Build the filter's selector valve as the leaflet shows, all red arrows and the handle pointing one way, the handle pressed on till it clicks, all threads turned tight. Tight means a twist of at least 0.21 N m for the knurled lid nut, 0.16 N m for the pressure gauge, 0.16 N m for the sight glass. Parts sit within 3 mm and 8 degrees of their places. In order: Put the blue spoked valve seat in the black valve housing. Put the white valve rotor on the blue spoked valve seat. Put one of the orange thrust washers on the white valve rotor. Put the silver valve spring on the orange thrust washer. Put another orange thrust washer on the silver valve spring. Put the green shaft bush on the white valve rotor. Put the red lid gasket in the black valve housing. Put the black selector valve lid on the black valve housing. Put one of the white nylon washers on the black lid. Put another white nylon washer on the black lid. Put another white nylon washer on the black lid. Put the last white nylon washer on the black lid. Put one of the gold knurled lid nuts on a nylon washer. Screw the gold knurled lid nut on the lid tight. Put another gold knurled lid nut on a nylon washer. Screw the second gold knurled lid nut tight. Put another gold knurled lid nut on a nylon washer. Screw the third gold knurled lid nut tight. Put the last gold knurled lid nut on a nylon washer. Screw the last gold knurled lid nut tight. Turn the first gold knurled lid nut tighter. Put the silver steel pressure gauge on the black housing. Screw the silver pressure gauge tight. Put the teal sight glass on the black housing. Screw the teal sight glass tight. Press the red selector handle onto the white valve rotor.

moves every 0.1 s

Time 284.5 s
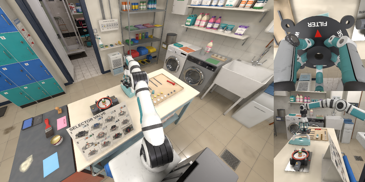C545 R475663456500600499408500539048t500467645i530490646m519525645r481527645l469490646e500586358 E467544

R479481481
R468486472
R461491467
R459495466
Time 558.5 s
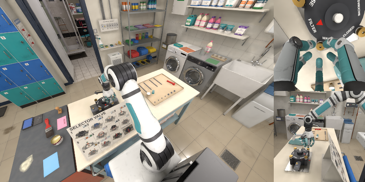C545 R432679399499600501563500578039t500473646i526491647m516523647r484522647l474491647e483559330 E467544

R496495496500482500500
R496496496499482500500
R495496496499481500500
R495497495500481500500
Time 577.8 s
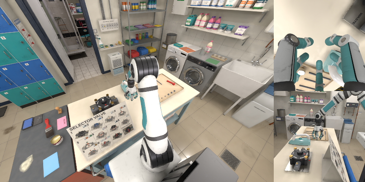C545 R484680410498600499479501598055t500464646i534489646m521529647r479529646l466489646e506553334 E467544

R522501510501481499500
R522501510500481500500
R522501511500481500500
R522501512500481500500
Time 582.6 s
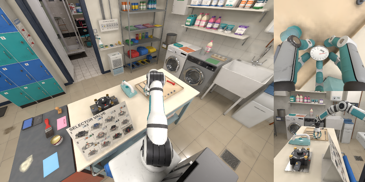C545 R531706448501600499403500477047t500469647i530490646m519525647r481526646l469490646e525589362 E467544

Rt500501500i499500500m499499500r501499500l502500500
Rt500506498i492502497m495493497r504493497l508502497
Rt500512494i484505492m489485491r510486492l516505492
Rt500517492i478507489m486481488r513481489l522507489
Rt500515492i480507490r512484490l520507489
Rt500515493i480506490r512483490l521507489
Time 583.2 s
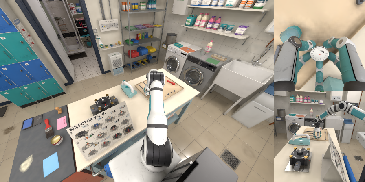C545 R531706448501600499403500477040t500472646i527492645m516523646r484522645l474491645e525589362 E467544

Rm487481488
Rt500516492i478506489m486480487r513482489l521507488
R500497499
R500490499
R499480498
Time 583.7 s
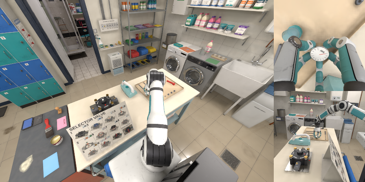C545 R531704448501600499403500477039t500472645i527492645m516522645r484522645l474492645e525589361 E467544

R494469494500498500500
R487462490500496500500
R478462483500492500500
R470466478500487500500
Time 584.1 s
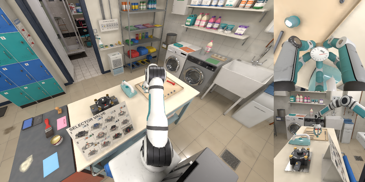C545 R524689443501600499405500468039t500472645i527492645m516522645r484522645l474492645e522577356 E467544

R465473475500484500500
R464480474500482500500
R464485473499482500500
R463488474499482500500
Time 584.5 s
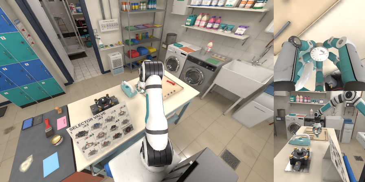C545 R511682433501600500415501447039t500472645i527492645m516522645r484522645l474492645e516565347 E467544

R463490474500481500500
R463492473500481501500
R463493473499481501500
R462494474499482500500
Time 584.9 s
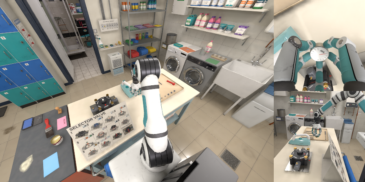C545 R492679421501600499436500423039t500472645i527492645m516522645r484522645l474492645e509558340 E467544

R462494476500482500500
R461494476500481500500t500517492r514482489l522507489
R461494477500481501500
R460495479499482501500
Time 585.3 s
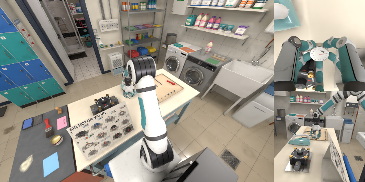C545 R478677412501600500456501410039t500472645i527491645m516522645r484522645l474492645e503554334 E467544

R460496480499482500500l521507489
R459496481500482500500
R458496482500481501500
R458496483500481501500t500516492i478505489m487480488r513483489l521506489
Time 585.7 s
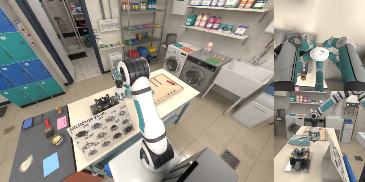C545 R457675403501600500486500401039t500472645i527491645m517522645r484523645l474492645e496553330 E467544

R458497485500482500500
R458497486500482500500
R457498487500482501500
R457498488500482501500
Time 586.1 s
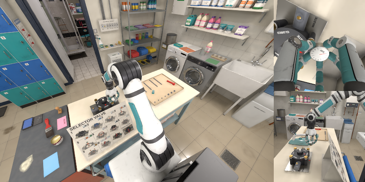C545 R439675397501600501513501401039t500472646i527491645m517522646r484523645l474492645e488554328 E467544

R457498490499481500500
R457499491500481500500
R456499491500482501500
R456499491500482501500
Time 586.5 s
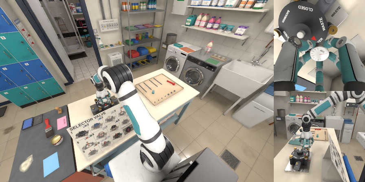C545 R419675393502600501540500408039t500472646i527491645m517522646r484523645l474492645e479559327 E467544

R456500492500481501500
R454501492500482501500
R452503491500486501500
R451506491500490500500
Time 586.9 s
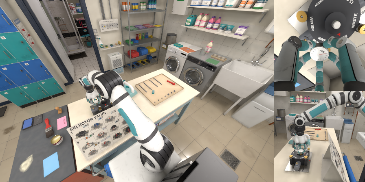C544 R399676389501600501561500421039t500472646i527491645m517522646r484523645l474492645e469568328 E467544

R459512493500493500500
R469518494500495501500
R485520497
R497519499
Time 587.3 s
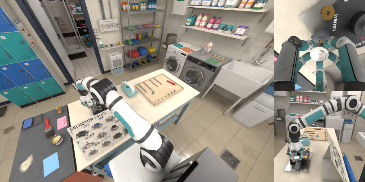C545 R387684387501600501565500424039t500472646i527491645m517522646r484523645l474492645e460579329 E467544

R502511500
hold
R501499500
hold
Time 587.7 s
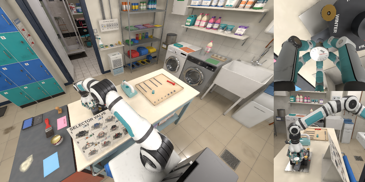C544 R387687387501600501565500424039t500472646i527491645m517522646r484523645l474492645e460580329 E467544

hold
Ri478507489m486481488r512482490l521505490
R503498500
hold
R503498500
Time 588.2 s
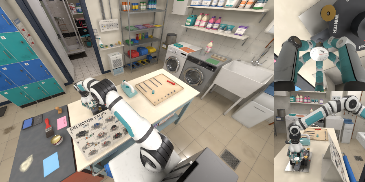C545 R388686387501600501565500424039t500472646i527491645m516522645r484522645l474491645e460580329 E467544

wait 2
Ri479506489m487481488r512483489
R502500500
R502503500
R502506501
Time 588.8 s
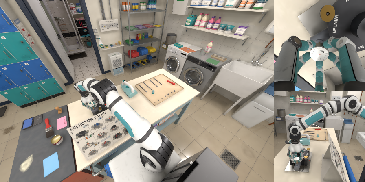C544 R388687388501600501565500424039t500472646i527491645m516522645r484522645l474491645e460581329 E467544

R502507500
R502507500
R502507500
R501505500
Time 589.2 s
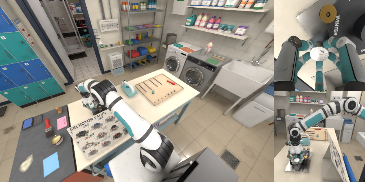C545 R388691388501600501565500424039t500472646i527491645m516522645r484522645l474491645e459582330 E467544

hold
hold
R502501500500522500500
R502501500500544500500
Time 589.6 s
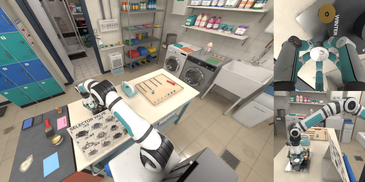C544 R388691388501600501556500417039t500472645i527491645m516522645r484522645l474491645e459583330 E467544

R502501500500552500500
R502501500500553500500
R502501499500554500500i479505489r513483489l521506489
R502501499500554500500
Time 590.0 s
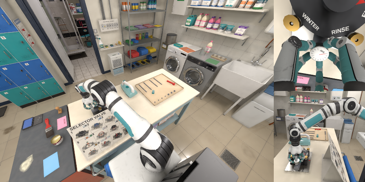C544 R388691388501600500482501402039t500472645i527491645m516522645r484522645l474491645e459583330 E467544

R502502499500554500500
R502502499499554500500
R502502499499554500500
R502502499500554500500
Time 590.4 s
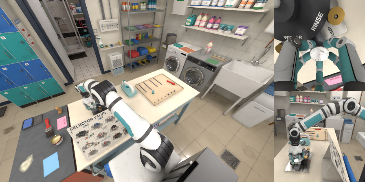C544 R388691388501600499417500444039t500472645i527491645m517522645r484522645l474492645e459583331 E467544

R502502499500554500500
R502502499500554500500
R502502499500554501500
R501502499500554501500
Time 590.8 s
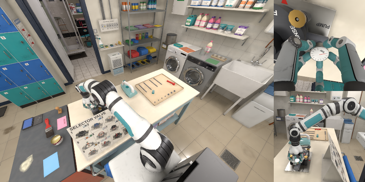C544 R388691388500600499402500519039t500472645i527491645m517522645r484522645l474492645e459583331 E467544

R501502499499554500500
R501501499500554500500
R501501499500554500500
R501501499500554501500t500517491i478506489m486481488l522505489
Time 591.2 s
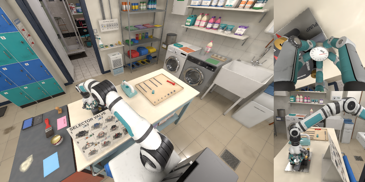C544 R388691388500600499445501584039t500472646i526491645m517522645r484522645l474492645e459583331 E467544

R501501499500554501500
R501501499500554500500
R501501499500554500500t500518491m486480487r513482488l522505488
R501501499500554500500i477506488m486479487r513481488l523506488
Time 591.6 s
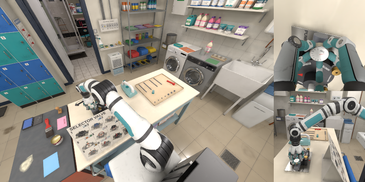C544 R388691388499600500521500598039t500472645i526491645m517522645r484522645l474491645e459583331 E467544

R501501499500554500500
R501501499501554500500
R501501499501554500500
R501501500500553500500
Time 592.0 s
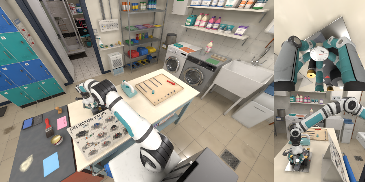C544 R388691388500600501584500554039t500472645i526491645m517522645r484522645l474491645e459582330 E467544

R501501500500553500500
R501501500500554500500
R501501500500554500500
R501501500500551500500
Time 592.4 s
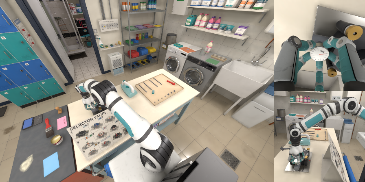C544 R388691388500600501598500478039t500472645i526491645m517522645r484522645l474491645e459583330 E467544

R501501500501532500500
R501501500501512500500
hold
hold
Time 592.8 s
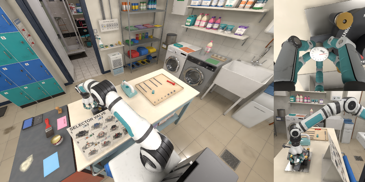C544 R388691388500600501588500452040t500472645i527491645m517522646r484523645l474491645e459583330 E467544

Rt500514494i482505492m489484491r510485492l518504492
Rt500505498i494502498m496494498r504495498l506501498
Rt500499500i500500501m500500501r500500501l500500501
R502501500500499500500i501500500m501500500r500501500l499500500
R502501500500498500500t500499500m500500499
R502501500500498500500t500499500i500499499m500500499r500500499l500500499
R502500499500496500500t500497499i502499499m502502499r499502499l498499499
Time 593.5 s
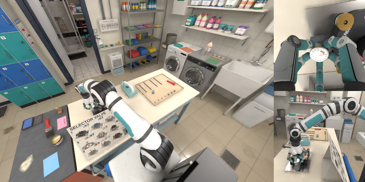C544 R388692388501600501589500454044t500470646i528491645m518524646r483525646l472491646e459583330 E467544

R502499499500491500500t500496500i504498500m503503500r498503500l496498500
R501498499500474500500r498503500
R501497500500457500500m502503500l497499500
R501497499500449500500t500498501i502499501m501502501r498502501l497499501
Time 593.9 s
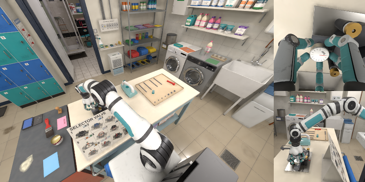C545 R388692388500600501599500489051t500466646i532489645m520527646r481527645l468489646e459582330 E467544

R502497499500448500500t500498501i502500501m501502501
R502498499499447500500t500498501i502500501m501502501r498502501
R501498500499447500500
R501498500500448500500t500499500l499500500
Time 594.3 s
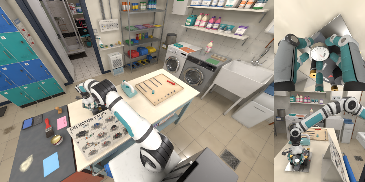C544 R388691388500600501578500562055t500464647i534489646m521529647r479529646l466489646e459582330 E467544

R502497500500448501500
R502497499500447500500
R502498500500447500500
R501498500500448500500
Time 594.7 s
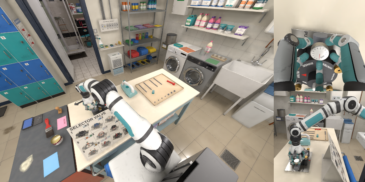C544 R388691388499600500511500599056t500464646i534489646m521529647r479529646l465489646e460581330 E467544

R502499500500448500500
R502499499500447500500
R502499499500447500500
R502499500500448500500
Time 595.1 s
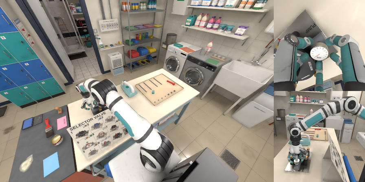C545 R388690387499600499438500579056t500464646i534489646m521529647r479529646l465489646e460582330 E467544

R502499500500448500500
R501499500500447500500
R501498500500447500500
R501499500500448500500
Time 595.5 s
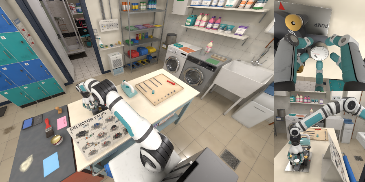C545 R388691388500600499401500512056t500464646i534489646m521529647r479529646l465489646e460582330 E467544

R501499500500448500500
R501499500500447500500
R501498500500447500500
R502498500500448500500
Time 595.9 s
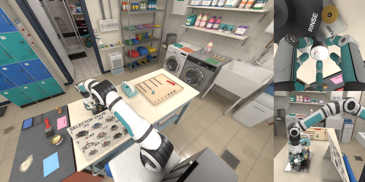C545 R388690388501600499421500438056t500464646i534489646m521529647r479529646l465489646e459583331 E467544

R502499500500448500500
R501499500500448500500
R501499499500447500500
R501499499500447501500
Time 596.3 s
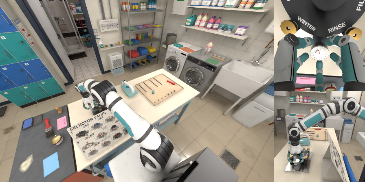C545 R388691388502600500487500401056t500464646i534489646m521529647r479529646l465489646e459583330 E467544

R501499499500448501500
R501498500501448500500
R501498500501451500500
R501498500500469500500
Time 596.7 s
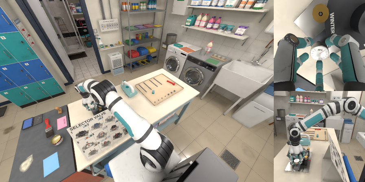C544 R388690388501600501559500419056t500464646i534489646m521529647r479529646l465489646e459582330 E467544

hold
R502499500500498500500
hold
hold
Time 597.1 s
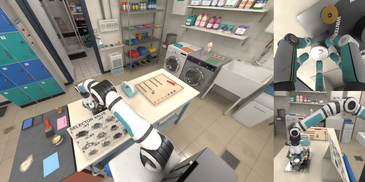C545 R388690388501600501567500426056t500464646i534489646m521529647r479529646l465489646e459582330 E467544

Rt500501500i499500500m499499500r500499500l501500500
R501499499500501501500t500505500i496501500m497496500r502496500l504501500
hold
R501499500500501500500t500505500i496501500m497496500r503497500l504501500
R502499500500502500500t500505500i496501500m497496500r503497500l504502500
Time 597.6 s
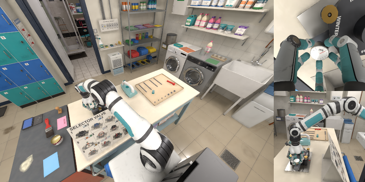C544 R388690388501600501566500425047t500469646i530490646m519526647r481526646l469490646e459582330 E467544

R502499500500503500500i496501500r503497500l504502500
R501498500500504500500t500506498i492503497m494492497r505493497l509503497
R501499499500509500500t500512494i483506492m489485491r510485492l517505492
R501499500500526500500t500515492i479507489m486481488r513482489l520506489
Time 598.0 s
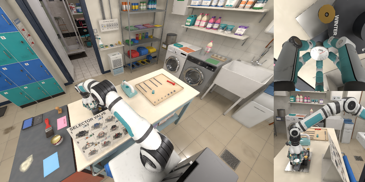C545 R388691388501600501560500420041t500472646i527491646m517523647r483524646l473492646e459583330 E467544

R502498500500543500500t500512494i483506491m488484490r510485492l516505492
R502498500500551500500i484506492m489485491r510486492
R502498500500552500500i483506492m488484491
R502498500500552500500m488484490r510485491l516505492
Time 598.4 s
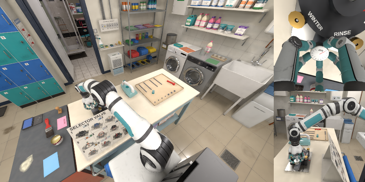C545 R388691388502600500495500400040t500473646i527491646m517523646r484523646l473492645e459583330 E467544

R502498499501553500500
R502498499501553500500
R502498500500553501500
R502498500500553501500t500513494i482506491m488484490r511485492l517505492
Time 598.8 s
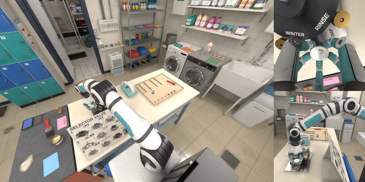C545 R388691388501600499426500433040t500472646i527491646m517523646r483523645l473491645e459583330 E467544

R502498500500552500500
R502498499500552500500
R502498499500553500500
R502498499500553500500
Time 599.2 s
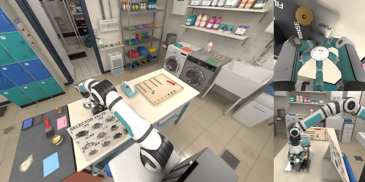C545 R388691388500600499400500504040t500472646i526491646m517523646r483523646l473491645e460583330 E467544

R502498499500552500500
R502498499500552500500
R502498499500553500500
R502498499500553500500
